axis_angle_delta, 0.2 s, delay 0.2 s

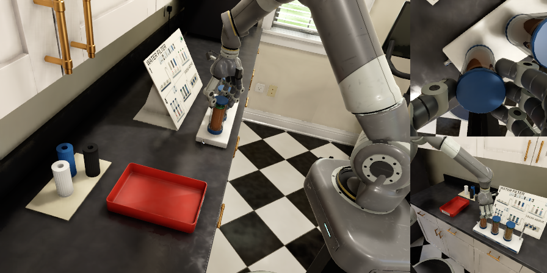R 344 -488 1084, 0 0 -100, -80 -60 0, 54, tips 0 -37 175, 30 28 177, 0 40 178, -30 27 176. Camera 518 470 1640, -12 -79 -60, -99 4 14

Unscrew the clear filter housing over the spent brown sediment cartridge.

position: -0.1 -0.2 0.1; rotation: 0.00 -0.01 1.00 49.7; gripper: 3.9; thumb: 0.0 1.4 -0.3; index: 0.0 -0.2 -0.1; middle: 0.0 -1.6 -0.3; ring: 0.0 0.0 0.0
